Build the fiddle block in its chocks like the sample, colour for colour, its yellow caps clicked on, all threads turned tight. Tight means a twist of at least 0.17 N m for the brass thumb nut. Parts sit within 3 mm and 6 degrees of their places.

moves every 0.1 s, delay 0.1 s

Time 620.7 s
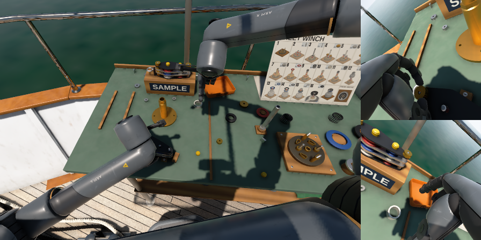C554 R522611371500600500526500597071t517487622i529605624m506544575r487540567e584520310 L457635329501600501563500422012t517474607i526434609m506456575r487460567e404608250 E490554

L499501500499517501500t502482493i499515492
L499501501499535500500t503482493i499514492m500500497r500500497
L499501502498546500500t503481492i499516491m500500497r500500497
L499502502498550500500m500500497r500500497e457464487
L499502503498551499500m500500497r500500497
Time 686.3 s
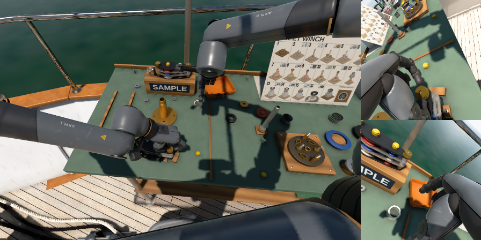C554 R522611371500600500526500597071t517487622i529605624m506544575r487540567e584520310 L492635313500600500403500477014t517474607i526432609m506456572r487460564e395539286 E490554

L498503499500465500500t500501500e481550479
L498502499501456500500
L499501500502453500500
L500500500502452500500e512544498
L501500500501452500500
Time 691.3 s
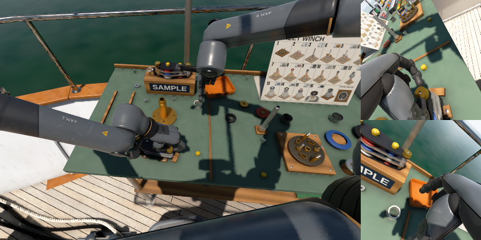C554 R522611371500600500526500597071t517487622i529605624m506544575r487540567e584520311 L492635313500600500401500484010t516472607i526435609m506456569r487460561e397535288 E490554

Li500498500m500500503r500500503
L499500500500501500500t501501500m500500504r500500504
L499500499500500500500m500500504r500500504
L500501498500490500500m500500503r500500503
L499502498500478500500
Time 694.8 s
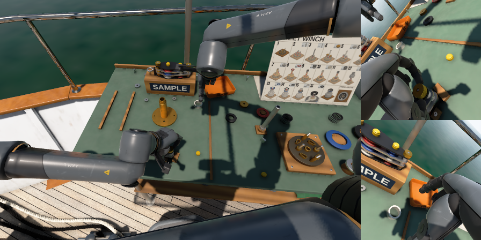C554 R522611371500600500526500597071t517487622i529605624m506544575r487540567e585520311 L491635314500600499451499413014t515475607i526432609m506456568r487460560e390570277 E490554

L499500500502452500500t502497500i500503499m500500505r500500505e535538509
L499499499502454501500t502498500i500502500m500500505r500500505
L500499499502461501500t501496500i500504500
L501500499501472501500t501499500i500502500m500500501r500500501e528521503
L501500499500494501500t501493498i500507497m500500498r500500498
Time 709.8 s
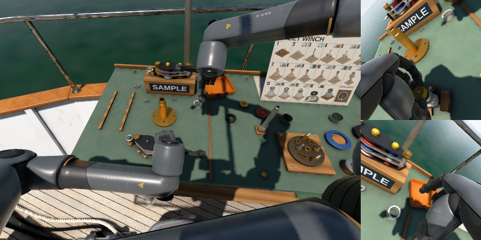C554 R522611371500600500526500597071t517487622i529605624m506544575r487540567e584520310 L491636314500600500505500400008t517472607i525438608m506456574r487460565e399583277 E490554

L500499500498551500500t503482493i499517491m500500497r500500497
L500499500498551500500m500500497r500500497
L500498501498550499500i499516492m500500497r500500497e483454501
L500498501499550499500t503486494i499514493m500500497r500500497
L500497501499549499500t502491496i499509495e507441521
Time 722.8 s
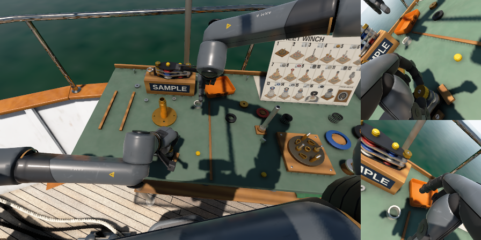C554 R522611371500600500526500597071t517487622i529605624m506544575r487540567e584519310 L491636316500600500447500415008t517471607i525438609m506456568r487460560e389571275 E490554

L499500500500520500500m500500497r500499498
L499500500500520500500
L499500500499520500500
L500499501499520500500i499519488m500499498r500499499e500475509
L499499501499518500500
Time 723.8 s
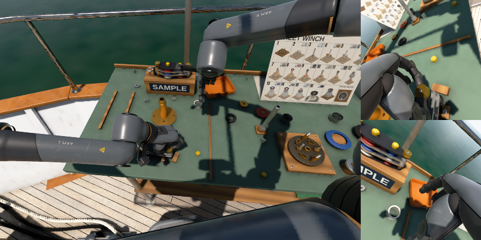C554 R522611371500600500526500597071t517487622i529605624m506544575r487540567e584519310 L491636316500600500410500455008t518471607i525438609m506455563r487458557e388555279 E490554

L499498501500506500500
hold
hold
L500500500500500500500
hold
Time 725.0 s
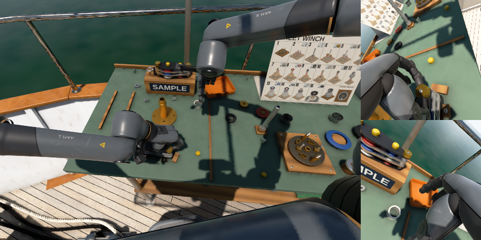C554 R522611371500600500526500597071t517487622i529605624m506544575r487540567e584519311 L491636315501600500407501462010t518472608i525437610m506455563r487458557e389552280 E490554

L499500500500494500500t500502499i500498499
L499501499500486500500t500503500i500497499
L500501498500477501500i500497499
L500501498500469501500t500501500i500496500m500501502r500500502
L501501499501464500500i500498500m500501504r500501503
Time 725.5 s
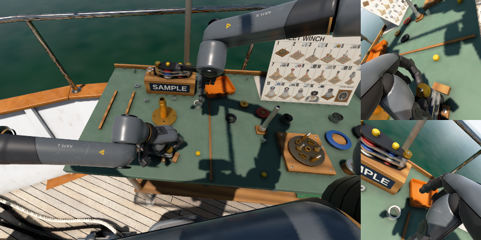C554 R522611371500600500526500597071t517487622i529605624m506544575r487540567e584519310 L491636316500600500417500445014t517475607i526434609m506455563r487458557e388560277 E490554

L500501500502463500500m500500506r500501504e509535495
L501501500502467500500m500500504r500501503
L501501500501474500500t500500501
L501501499500483500500
Lt501500501
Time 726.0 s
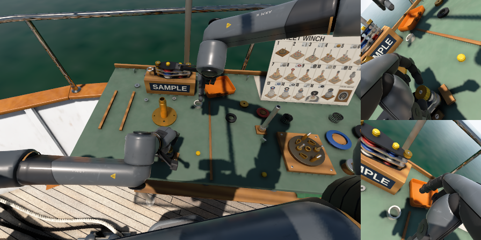C554 R522611371500600500526500597071t517487622i529605624m506544575r487540567e584519310 L490636316501600500463500407015t517476607i526432609m506456569r487459562e391576274 E490554

hold
hold
L502501499m500500506r500500505
L502501498t501497500i500504499m500500505r500500504
L502501498500502501500t501490497i499509496m500500501r500500501
Lt502484494i499514493m500500497r500500497
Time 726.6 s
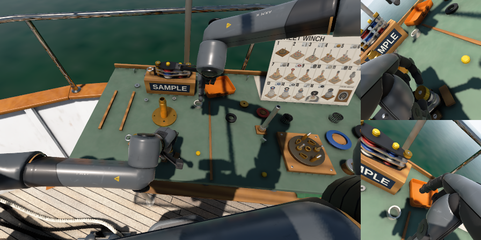C554 R522611371500600500526500597071t517487622i529605624m506544575r487540567e584519310 L491636316501600500470500405014t517475608i526432609m506457573r487460565e393578275 E490554

L501500500t503482493i499514493
L501499500500501500500t503484494m500500497r500500497
L501500500500508499500t503483493i499515492m500500497r500500497
L501500500500515500500t503483492i499517491m500500497
L500500500499519500500m500500497r500500497e491481500
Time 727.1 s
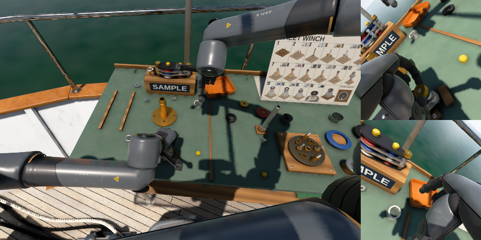C554 R522611371500600500526500597071t517487622i529605624m506544575r487540567e584519311 L491636316501600500464501407007t517470607i526436608m506456569r487460561e392577274 E490554

L501500500499520500500t502483492m500500497
L500500500499520500500
L500500499499519500500m500499498r500499498
L500500499499519500500
L500500500499520500500
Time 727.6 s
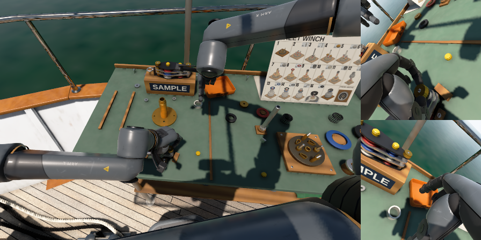C554 R522611371500600500526500597071t517487622i529605624m506544575r487540567e584519310 L491636315500600500434501425007t517470607i526436608m506456565r487459558e388568274 E490554

L500499500500520500500m500499499r500498499e500477508
L500499500500519500500
L500498501499519500500
L500498501499518500500
L500498501500511500500
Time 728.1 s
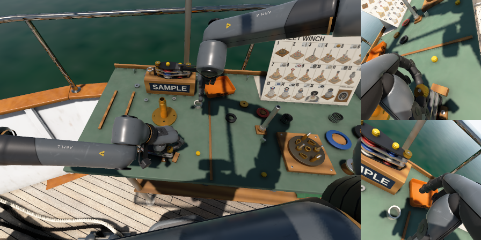C554 R522611371500600500526500597071t517487622i529605624m506544575r487540567e584519310 L491636315501600500411501454008t517470607i526436608m506455563r486457556e388557278 E490554

hold
hold
L501499500500507501500
L502498500500513500500
L502498501500515500500
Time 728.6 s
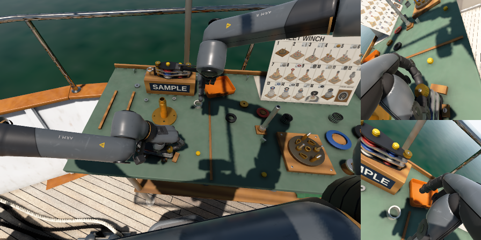C554 R522611371500600500526500597071t517487622i529605624m506544575r487540567e584519311 L491636315501600500406501466008t518470608i526436608m506455563r486457556e390552281 E490554

L501497501499513500500
L501497501500508500500e513476511
L501498500
hold
hold
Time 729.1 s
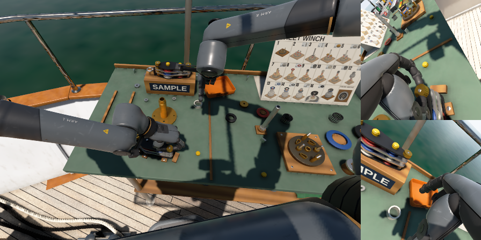C554 R522611371500600500526500597071t517487622i529605624m506544575r487540567e584519310 L492636315501600500402501482008t518470608i525436609m506455563r486457556e394541286 E490554

hold
hold
L500500500500500500500
hold
hold
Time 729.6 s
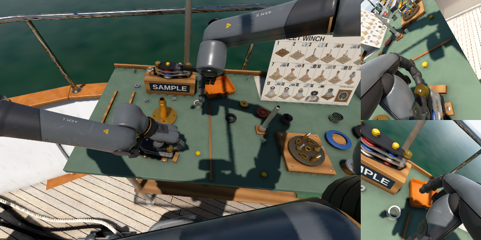C554 R522611371500600500526500597071t517487622i529605624m506544575r487540567e584519310 L492636315501600500402501482008t517470608i526436609m506455563r486457556e394542286 E490554

hold
L500499500t501490495i499511494
L500498500t500498499i500502499
L500498500499500501500t500501500i500499500
L500498499499498501500t500501500i500498500
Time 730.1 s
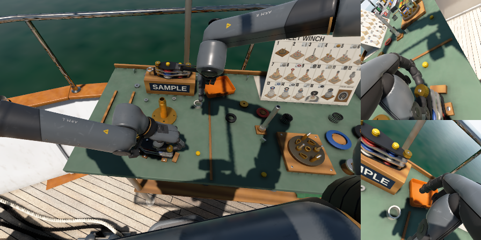C554 R522611371500600500526500597071t517487622i529605624m506544575r487540567e584519310 L492636315501600500402501482009t517471608i526435609m506455563r486457556e395541286 E490554

L500499499500491501500t500502501i500498500
L500501498500481500500t500503501i500498500
L499503498500470500500t500504500i500497500
L498503498501462500500
L499501499501459500500m500500501r500501501
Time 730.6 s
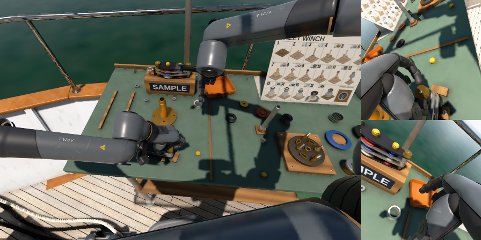C554 R522611371500600500526500597071t517487622i529605624m506544575r487540567e584519310 L492636315500600499413500450015t517474608i526432609m506455563r486457556e389554280 E490554

L500500500501459500500m500501505r500501505e505540491
L501500500502465500500t500501500m500502507r500501505
L501500500502474501500m500501508r500501505
L500500500501486501500r500501505
Lm500500504r500501505
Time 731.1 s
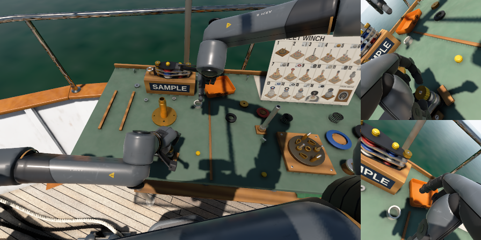C554 R522611371500600500526500597071t517487622i529605624m506544575r487540567e584519310 L491635316501600500458501409016t517476608i526431609m506456572r487459562e390573275 E490554

L500501499
L501501499500500500500
hold
Lt501498500i500502500
L500499499500501500500t501497499i500503499
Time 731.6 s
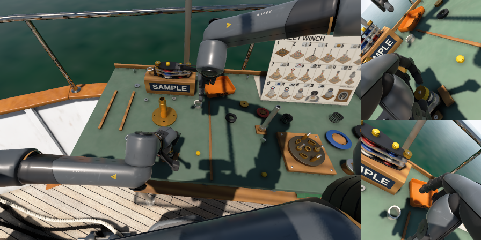C554 R522611371500600500526500597071t517487622i529605624m506544575r487540567e584519310 L491635316500600501460501408016t517476608i526431609m506456575r487459566e391575275 E490554

L501499498t500498500i500502500
L501499498t500496500i500504501
Li500504501
Li500505500
Lt500501499i500501499
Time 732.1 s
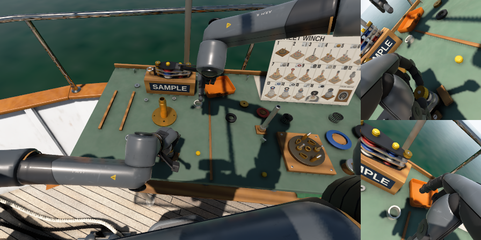C554 R522611371500600500526500597071t517487622i529605624m506544575r487540567e584519310 L491635315500600501459501409010t517473608i525437609m506456574r487459566e391575275 E490554

Lt501494497i500507496m500500499r500500499
Lt502486494i499514492m500500497r500500497
Lt502484494i499515492
L500500500500502500500t502485494m500500497r500500497
L500500500499508500500t503483492i499516490m500500497r500500497
L500500500499515500500i499517490m500500497
L501500500500518500500t502483492m500500497r500500497e493482501
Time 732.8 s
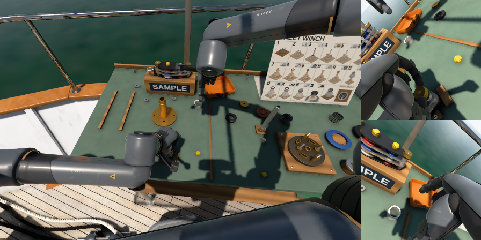C554 R522611371500600500526500597071t517487622i529605624m506544575r487540567e584519310 L492635315500600500455500411008t518471607i525437609m506456570r487459562e391574275 E490554

L501499500500518500500m500500497
L500499500499514500500m500500497r500499497
L500500500499510500500
L500500500500507500500t499482491m500499498r500499498
L500499501500506500500
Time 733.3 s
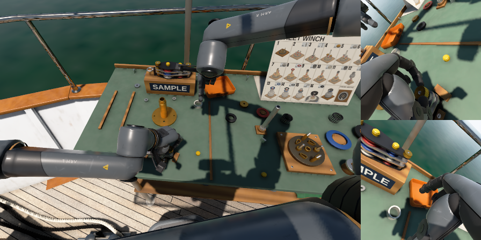C554 R522611371500600500526500597071t517487622i529605624m506544575r487540567e584519311 L492635315500600500433500426008t520472608i525438609m506456566r487458558e388566276 E490554

L500499501500507500500
L500499501500507500500
L499500501500506500500
L499500501500506500500
L499500501500507500500
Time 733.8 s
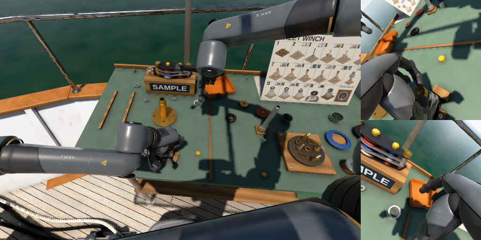C554 R522611371500600500526500597071t517487622i529605624m506544575r487540567e584519311 L492635315500600500425501434008t520471608i525438609m506455564r487458557e388564276 E490554

L500500501499507500500
L500499501499507500500
L499499501500507500500
L499499501500507500500t498483492m500500499r500499499
L500500501500507500500
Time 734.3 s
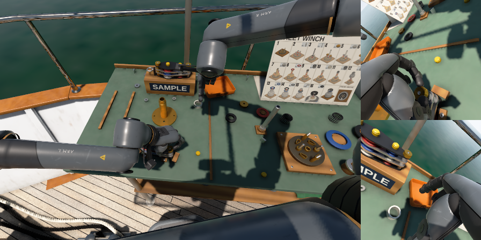C554 R522611371500600500526500597071t517487622i529605624m506544575r487540567e584519311 L492635315501600500418501443008t520471608i525438609m506455564r487458557e388560277 E490554

L500500501500507500500
L499499501500507500500
L499499501500507500500
L500500500500499500500
hold
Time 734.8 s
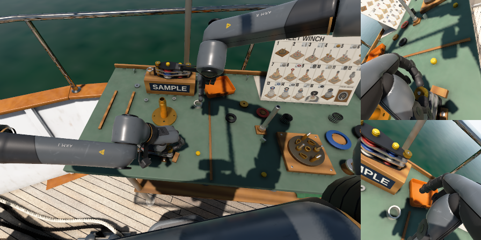C554 R522611371500600500526500597071t517487622i529605624m506544575r487540567e584519311 L492635314501600500412501453009t520472608i525438609m506455564r486457556e388557278 E490554

hold
L500500501
hold
R501501499500501500500t500503501i499492501 Lt498487494i499512493
R504502495500504500500t500508502i499487501 Lt500496498i500504498
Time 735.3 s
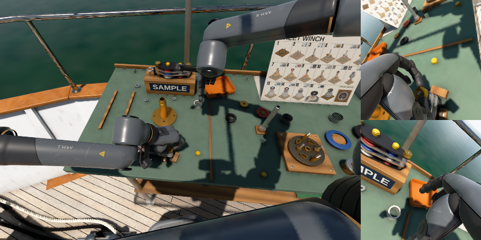C554 R522611371500600500526500596069t517488622i529602624m506544575r487540567e584519311 L492635314501600500413501450008t519471608i525438609m506455564r486457556e388558278 E490554

R508504489500507500500t500511501i499486498 Lt500501500i500499500
R513507482500511500500t500511501i499488492 Lt500502500i500498500
R517509477500515500500t500510496i499487485 Lt500503500i500498500
R519510474500517500500t500511490i499488487 Lt500503500i500497500
R520511473500518500500t500513485i499489493 L500498500t500506501i501493500m500501502r500501502
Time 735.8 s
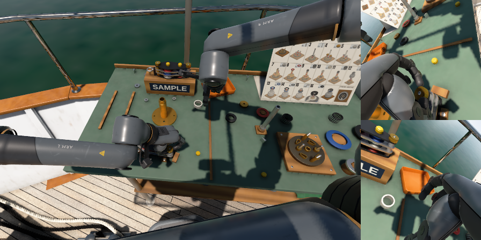C554 R529614362500600500544500590041t517504622i527580613m506544575r487540567e586520309 L492635315501600500413501451012t519474608i526436609m506455564r486457556e388558278 E490554

R520511473500518499500t500511488i499490498 L500488500t499504500m500500506r500502506
R520511473499518499500t500511493i499495500 L499477501500499500500t498502500m500501507r500503507
R520511473499518500500t500510498i499497500 L494468506500496500500m500501507r500502506
R520511472500518500500t501501499i500497499 L485467514500492500500m500500505r500500505
R519510472500517500500t501501499i500493498m500500497r500500498e504502498 L474478524500487500500
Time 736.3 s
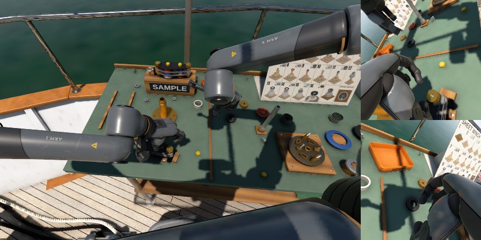C554 R539620348500600500572500570018t517522608i526569609m506544575r487540567e590522308 L490625316500600500415501447019t518478608i526429609m506457572r487460564e386552277 E490554

R519510473499518500500t500501500i500500501m500501500r500500501 L464489532500483500500m500499502
R519510473499518499500t499503500i500502501m500500501r500500501 L459494536500481500500r500500501
R520511473500518499500t500501500i500501500m500500501r500500501 L459494536500481500500m500500501e491491487
R520511473500518500500t500502500i500501500m500500501 L460494535500481500500e494492490
R521511472499518500500 L461493536501480500500e495494492
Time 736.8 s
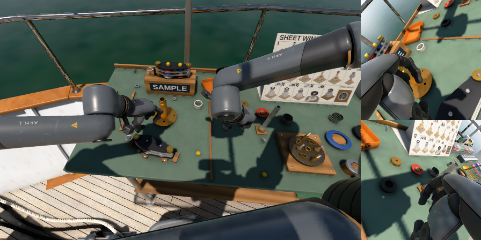C554 R550626333500600500590500543016t517523607i526567609m506544575r487540567e593524306 L471620334500600500436500423019t517478608i526429609m506456575r487460567e381545270 E490554

R521511473500518500500t500501500 L461493536501480500500
R520511473500518500500 L460494535500481501500
R519511473500518500500 L461498533500482501500
R520511473499518500500 L466502530501484500500
R521511473499518500500 L477509520501489500500
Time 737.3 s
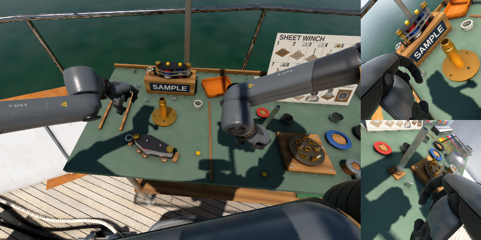C554 R562632317500600500600500507015t517525607i526568609m506544575r487540567e601529301 L449618354500600500469500405019t517478608i526429609m506456575r487460567e380544268 E490554

R520511472500518500500 L488512511500494501500
R520511472500518500500e510505489 L495509504
R520512473500517500500
R519514474499516500500
R516516477499515500500
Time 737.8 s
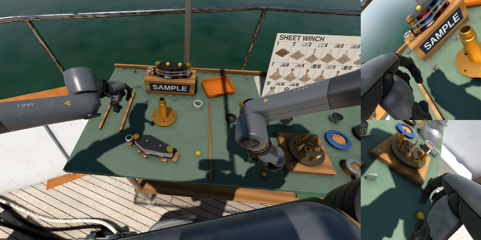C554 R571638304500600500597500478015t517525607i526568609m506544575r487540567e606531296 L445622358500600499474499403019t517478608i526429609m506456575r487460567e380546269 E490554

R511518485500511500500
R506516492500506500500
R502510497
hold
hold
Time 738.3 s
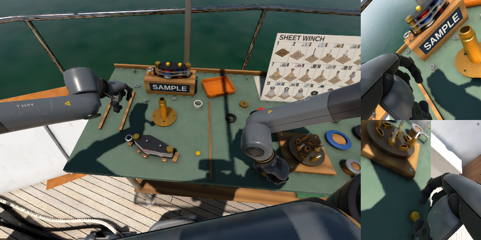C554 R576645298500600500593500464015t517525607i526568609m506544575r487540567e608535295 L446622357500600500474499403019t517478608i526429609m506456575r487460567e380546269 E490554

hold
hold
hold
R501502500
R502503498
R502504498
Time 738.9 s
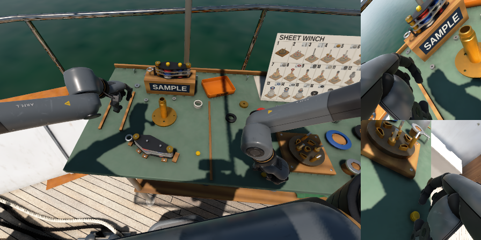C554 R576645298499600500593500464015t517525607i526568609m506544575r487540567e608535295 L446622357500600500474499403019t517478608i526429609m506456575r487460567e380546269 E490554

R501504498500500499500
R501505498
R501505498
R501505499
R501505499
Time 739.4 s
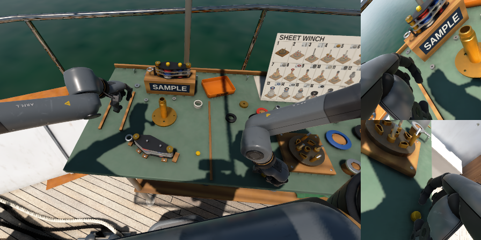C554 R577648297500600500593499464015t517525607i526568609m506544575r487540567e607536296 L446622357500600500474499403019t517478608i526429609m506456575r487460567e380546269 E490554

R500505500
R500505500
R500505500
R500505500
R500505500
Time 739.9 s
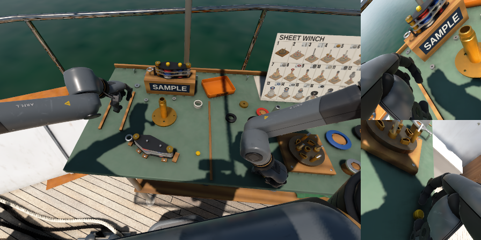C554 R577651297500600500593499465015t517525607i526568609m506544575r487540567e606538297 L446622357500600500474500403019t517478608i526429609m506456575r487460567e380546269 E490554

R500504500
hold
hold
R500500500
R500499499t500503500i500498500
Rt500505500i500495500
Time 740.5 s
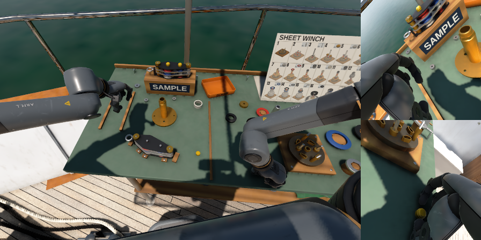C554 R577652296500600500593499464014t517525607i526567609m506544575r487540567e606539298 L446622357500600500474499403019t517478608i526429609m506456575r487460567e380546269 E490554

hold
Ri500495500
Ri500495500
Rt500501500i500495500
Rt500499500i500499500
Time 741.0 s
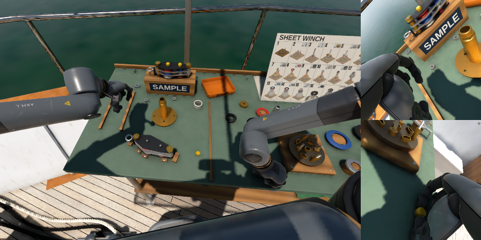C554 R577652296500600500593499464006t517529608i525560609m506544575r487540567e606539298 L446622357500600500474500403019t517478608i526429609m506456575r487460567e380546269 E490554

Rt500501499i500499499m500500499r500500499
Rt501503498i500497498m500500497r500500497
hold
R500499500t501505499i500495498m500500497r500500497
R500491500m500500497r500500497
